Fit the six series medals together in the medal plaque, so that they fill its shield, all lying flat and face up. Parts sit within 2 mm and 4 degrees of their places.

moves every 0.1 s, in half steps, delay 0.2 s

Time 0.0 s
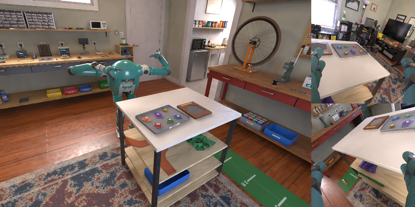C527 R415620632595530486475537410126t500425646i512574647m488574647e292625662 L508590698497507400403476501126t500575645i512426647m488426647e550647773

hold
R500496500 L500496500
R499488502e502500494 L499488502e505490487
R499478502e501494492 L499478502e505480487
R500468500e503482493 L500468500e500470500
R500460500e502474494 L499460502e498460506
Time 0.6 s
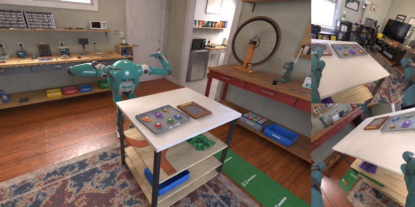C527 R415618633595529486475537410126t500425646i512574647m488574647e292625661 L508588698497507400403476501126t500575645i512426647m488426647e551646772

R499450502498500499500e503468493 L499450502498500499500e500452506
R500448500e505468493 L500448500e498450504
R500452500e504464495 L500452500e498452504
R500456500e501462498 L499456502e498456506
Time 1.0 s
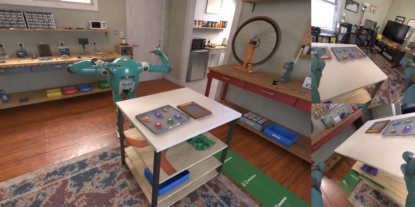C527 R415606633595529486475536410126t500425646i512574647m488574647e293618659 L508576699497506400403477501126t500575645i512426647m488426647e551634772

R499456502e500460500 L499458502e498460506
R499456502e499458502 L499458502e497460507
R500452500e499454502 L499454502e497454507
R500456500e499456502 L499456502e497458507
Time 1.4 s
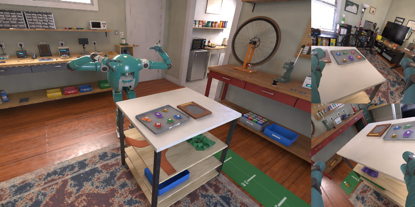C527 R415597633595529486475536410126t500425646i512574647m488574647e293611659 L508568699497506400403477501126t500575645i512426647m488426647e550627773

R500458500e498456504 L499458502498500499500e494460508
R499456502498500499500e498454506 L500458500e495460511
R499460502e497456507 L499460502e496460509
R499464502e498458506 L497464501e496464509
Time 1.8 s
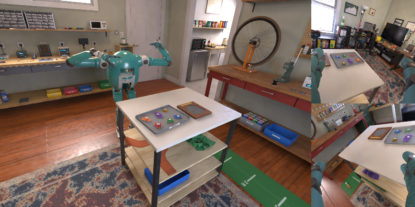C527 R415587633595529486475536410126t500425646i512574647m488574647e293601659 L508558699497505400403477502126t500575645i512426647m488426647e550617775

R499458502e497450507 L497460501e492460514
R500456500e496442514 L499456502e490456524
R500460500e496442514 L501460503e487458531
R500462500e496442514 L500462500e485458537
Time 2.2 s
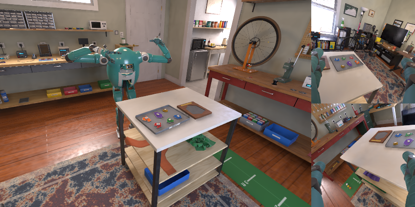C527 R415578634595528486476535410126t500425646i512574647m488574647e293591661 L508548700497505400403477502126t500575645i512426647m488426647e548608778

R500462500e497432518 L501462498e485456535
R501472498e496430520 L502470496e487462527
R502482494502500501500e497436518 L502482494502500501500e487472525
R502492494502500501500e501462507 L503492493502500501500
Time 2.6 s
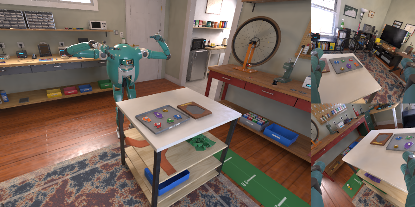C527 R415569634595528486476535410126t500425646i512574647m488574647e292577664 L508540700497505400403477502126t500575645i512426647m488426647e545598785

R501508492504502502500e502496496 L504504491504500502500
hold
hold
hold
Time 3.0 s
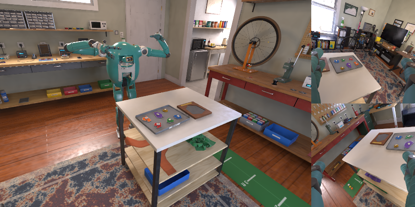C527 R415569632595529486475537411126t500425646i512574647m488574647e292569666 L509539698497507400403476501126t500575645i512426647m488426647e543594789

hold
hold
hold
hold
hold
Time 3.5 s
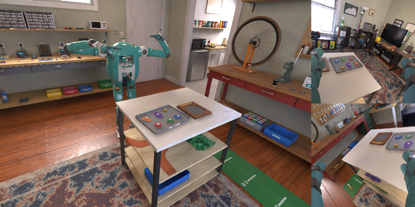C527 R415569632595529486475537411126t500425646i512574647m488574647e292569666 L509539698497507400403476501126t500575645i512426647m488426647e544594789

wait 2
B501500499
B504498493
B509494484
B516490473
B522487463
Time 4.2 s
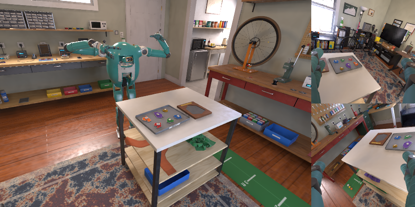C527 R414569632594529484474537411126t500425646i512574647m488574647e291569666 L508539696496507400403476503126t500575645i512426647m488426647e544594787

B527484453
B531481446
B535478439
B538475433
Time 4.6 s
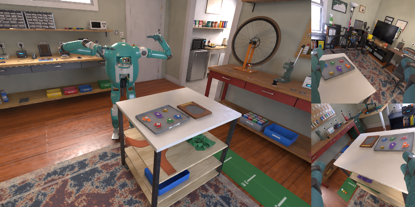C527 R399569620592529473463537415126t500425646i512574647m488574647e282569669 L500539672483507402404476515126t500575645i512426647m488426647e547594762

B541473428
B543472425
B544471423
B544471422
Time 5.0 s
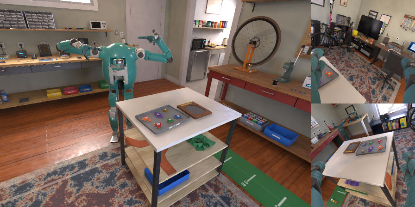C527 R369569605584529454446537425126t500425646i512574647m488574647e267569677 L479539634463507407409476535126t500575645i512426647m488426647e544594714

B544471422
B543472424
B540474428
B537476434
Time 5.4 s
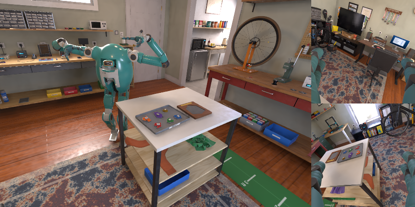C527 R333569596570529435429537440126t500425646i512574647m488574647e251569691 L447539598442507419420476555126t500575645i512426647m488426647e529594660

B535478440
B531481447
B526484454
B521487463
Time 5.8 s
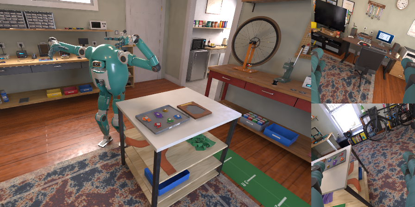C527 R299569595555529422418537457126t500425646i512574647m488574647e239569708 L411539573426507434434476571126t500575645i512426647m488426647e501594610

B515490473
B509494484
hold
B502499503
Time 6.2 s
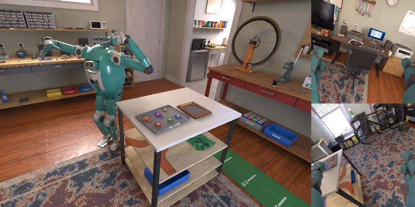C527 R286569598548529417415537464126t500425646i512574647m488574647e236569715 L395539566420507440440476577126t500575645i512426647m488426647e490594596

B505498510
B509496516
B513493522
B517491529
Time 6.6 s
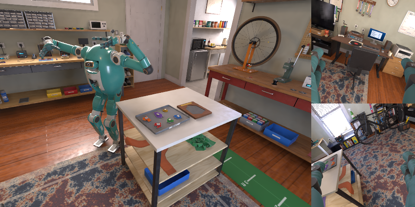C527 R287568596549529418415537462126t500425646i512574647m488574647e234569713 L397539566421507439439476576126t500575645i512426647m488426647e488594595

B520489535
B522488541
B525486547
B529485552
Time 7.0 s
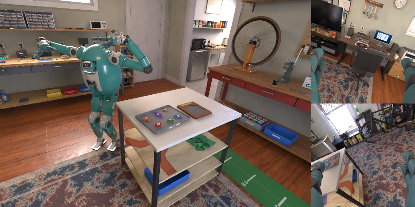C527 R286569583557529423419537454126t500425646i512574647m488574647e224569697 L398539564427507432432476570126t500575645i512426647m488426647e487594601

B532484557
B535483562
B537481566
B539480570
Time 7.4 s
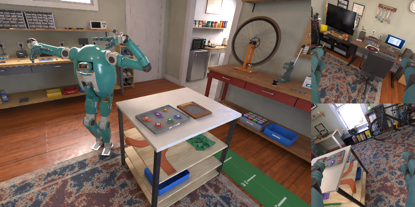C527 R290569559570529435429537440126t500425646i512574647m488574647e206569655 L404539561442507419420476555126t500575645i512426647m488426647e484594616

B541480573
B542480576
B544479579
B545478581
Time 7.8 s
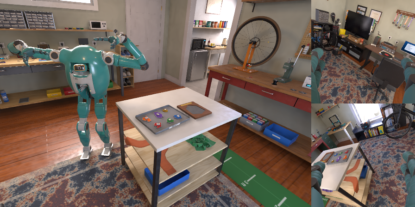C527 R298569536582529450442537427126t500425646i512574647m488574647e198569620 L409538560458507409411476539126t500575645i512426647m488426647e478594627

B546478582
B546478582
B546477583
B546477583
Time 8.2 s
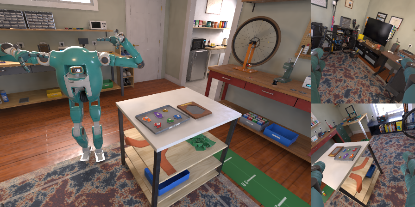C527 R316569508591529472462537415126t500425646i512574647m488574647e198569566 L418538560482507402404476516126t500575645i512426647m488426647e468594642

B546478582
B545479580
B544479579
B543479577
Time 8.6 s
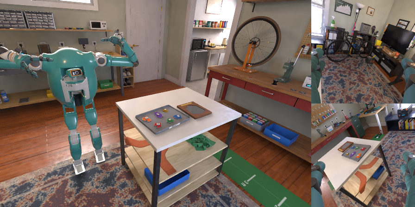C527 R340569486596529496485537408126t500425646i512574647m488574647e211569512 L425538561508507401403476491126t500575645i512426647m488426647e453594654

B541479574
B539480570
B537482566
B535483562
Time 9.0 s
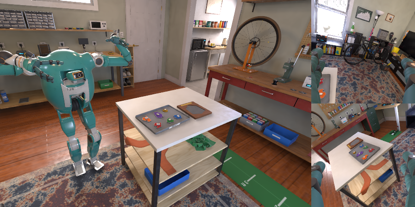C527 R370569470593529521509537408126t500425646i512574647m488574647e243569457 L433539565533507406409476466126t500575645i512426647m488426647e433594663

B532484558
B529485553
B526486548
B523488541
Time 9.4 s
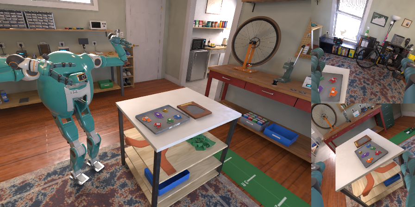C527 R391569465589529536524537410126t500425646i512574647m488574647e264569434 L437539569548507413416476452126t500575645i512426647m488426647e423594665

B519489535
B516491530
B513493524
B510495517
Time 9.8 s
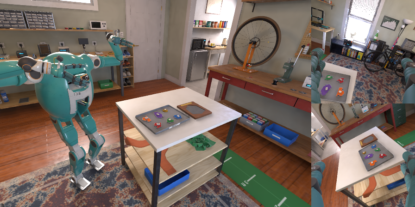C527 R407569463583529547536537414126t500425646i512574647m488574647e290569413 L440539572559507420423476441126t500575645i512426647m488426647e412594665

B506497511
hold
B502498500
B507495499
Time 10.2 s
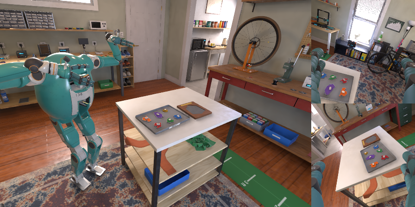C527 R413569463581529550539537416126t500425646i512574647m488574647e297569408 L441539573562507422425476438126t500575645i512426647m488426647e409594665

B513492500
B519489501
B524486501
B529484500
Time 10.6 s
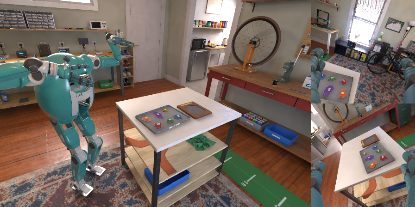C527 R414568459581529550539537415126t500425646i512574647m488574647e298569406 L443539569562507422425476438126t500575645i512426647m488426647e411594662

B534481500
B538478500
B542476500
B546474501
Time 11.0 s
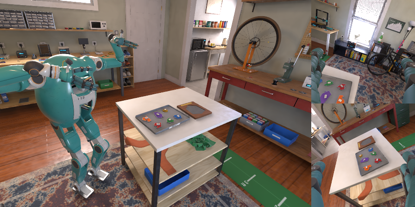C527 R423568447581529550539537415126t500425646i512574647m488574647e306569394 L452539557562507422425476438126t500575645i512426647m488426647e419594650

B549471501
B552469500
B555468500
B558467501
